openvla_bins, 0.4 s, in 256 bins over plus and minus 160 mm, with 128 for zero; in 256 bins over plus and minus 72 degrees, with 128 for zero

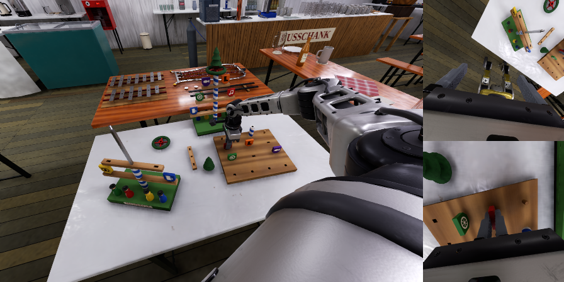R 79 21 759, -8 71 70, -20 -70 69, 9. L -306 -17 151, 0 71 71, 79 -43 43, 110. Base. Head -38 45. Camera 596, 0 -71 -71

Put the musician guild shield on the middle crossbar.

120 106 102 127 128 128 0 128 128 128 128 128 128 255 128 128 128 128 128
